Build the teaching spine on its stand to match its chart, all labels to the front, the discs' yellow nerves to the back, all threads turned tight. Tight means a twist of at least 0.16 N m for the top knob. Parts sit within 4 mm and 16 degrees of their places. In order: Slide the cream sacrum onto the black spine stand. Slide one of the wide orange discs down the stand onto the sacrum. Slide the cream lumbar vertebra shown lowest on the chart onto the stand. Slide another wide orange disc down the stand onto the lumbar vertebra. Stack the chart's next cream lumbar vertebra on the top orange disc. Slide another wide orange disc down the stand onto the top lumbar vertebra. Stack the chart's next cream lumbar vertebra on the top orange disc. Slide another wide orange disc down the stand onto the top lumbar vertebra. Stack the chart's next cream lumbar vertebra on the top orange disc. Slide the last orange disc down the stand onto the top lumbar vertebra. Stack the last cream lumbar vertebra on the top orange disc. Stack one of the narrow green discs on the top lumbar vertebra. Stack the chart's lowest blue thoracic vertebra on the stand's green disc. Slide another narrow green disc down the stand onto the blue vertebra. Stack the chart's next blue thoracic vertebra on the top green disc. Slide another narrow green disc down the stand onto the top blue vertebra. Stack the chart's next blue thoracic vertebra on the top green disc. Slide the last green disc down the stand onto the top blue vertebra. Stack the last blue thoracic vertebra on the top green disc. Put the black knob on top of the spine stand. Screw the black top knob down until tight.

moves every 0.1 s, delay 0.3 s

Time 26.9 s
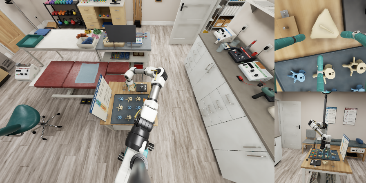C559 R481758413499600508574506434080t500453700i552530700m473515700e548640367 E432559

hold
R501500499
R502507503497500501500
R502515507495500502500
R502523509494500503500
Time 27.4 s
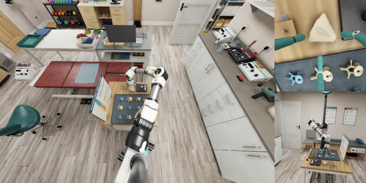C559 R482757415499600509575507434080t500453700i552530700m473515700e549639366 E432559

R501527508
R501528505498500502500
R500528502
R500525500
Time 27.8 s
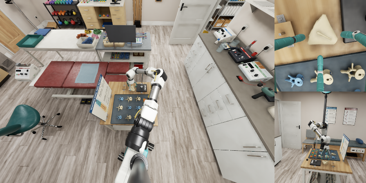C559 R483762417497600504575505434080t500453700i552530700m473515700e548644367 E432559

R500521499
hold
R500505499
hold
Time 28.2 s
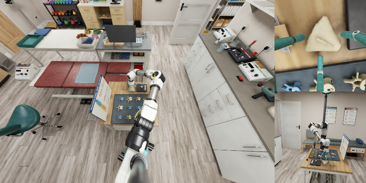C559 R483772418496600503575505434080t500453700i552530700m473515700e547651369 E432559

R500499498
hold
hold
Rt500516500i486492500m512493500
hold
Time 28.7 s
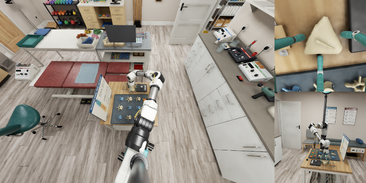C559 R482774418496600503575505434080t500453700i552530700m473515700e546654369 E432559

Rm511494500
Rt500512498i489492499m510494499
Rt500517497i484488498m515491497
Rt500522495i482486498m516490496
Rt500522495i482485498m519488494
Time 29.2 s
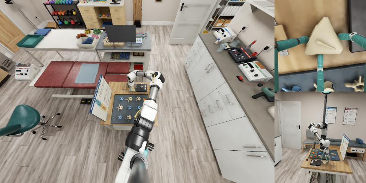C559 R482774418496600503575505434062t500463701i545527700m480512701e546653369 E432559

Rt500522495
Rt500522495i483485498m517485494
R500498499500500500500
hold
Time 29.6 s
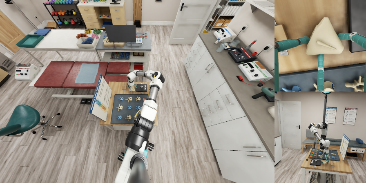C559 R483774418496600503575505434060t500466700i546527700m482513702e546654369 E432559

hold
hold
hold
hold
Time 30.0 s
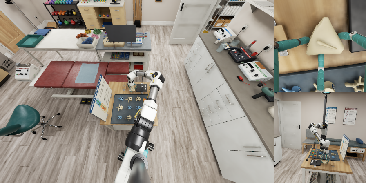C559 R483774418496600503575505434060t500466700i546526700m482513702e546654369 E432559

hold
R500498499
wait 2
R500489499
R500479498
R500462498501501500500
R501450496502502499500
R503443491505506498500
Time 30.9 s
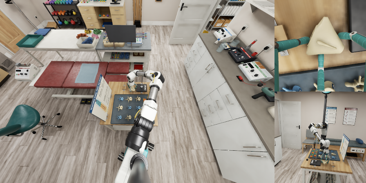C559 R482773418496600503575505434060t500466700i547526700m482513702e546654369 E432559

R505444484509510496500
R507451479513514495500
R507458476515517494500e503458487
R507463476516518493500
